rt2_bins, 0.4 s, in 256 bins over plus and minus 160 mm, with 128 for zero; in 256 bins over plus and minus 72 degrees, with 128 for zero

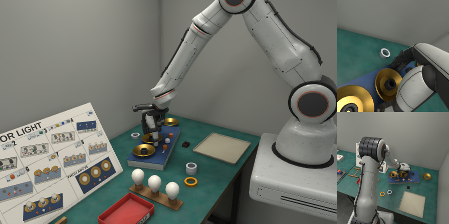R 655 -129 55, 1 -3 -100, 70 -71 3, 106, tips 22 3 176, 34 130 178, 9 130 178, -14 57 86, -31 56 78. Base. Camera 151 775 594, 39 -84 -37, -91 -41 -1

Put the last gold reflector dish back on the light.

0 128 127 139 128 128 128 52 128 128 128 128 128 128 128 128 128 128 128 132 128 127 130 128 128 128
